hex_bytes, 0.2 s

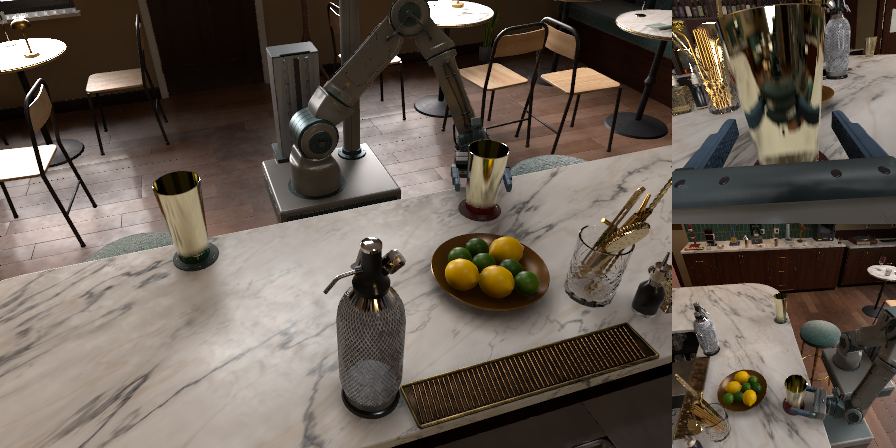R 307 646 994, -12 -4 -99, -99 3 12, 100. Camera 706, -2 60 80, 100 4 0

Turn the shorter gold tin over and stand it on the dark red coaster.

8917F76267FF7A77F9168
